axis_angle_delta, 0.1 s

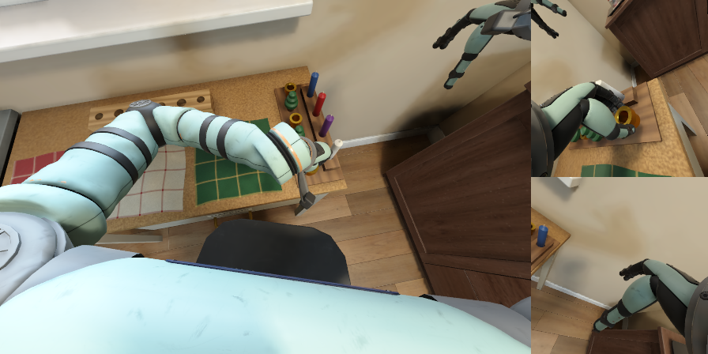R 519 -281 984, 0 0 -100, 100 0 0, 81, tips 13 -10 103, 18 89 104, 3 90 105. L 347 -73 827, 1 0 -100, -69 73 -1, 29, tips 12 -17 104, 18 -58 105, 3 -58 105. Base. Head 7 59. Camera 167 7 1259, 31 7 -95, 12 -99 -3

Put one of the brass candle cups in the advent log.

right position: 0.0 0.0 0.0; rotation: -0.70 -0.71 -0.05 0.1
left position: 0.0 1.9 2.6; rotation: 0.07 0.06 1.00 1.0; gripper: 1.4; thumb: 0.2 -2.0 -0.5; index: -0.1 1.4 -0.4; middle: 0.0 0.6 -0.2
base: 0.0 0.0 0.0
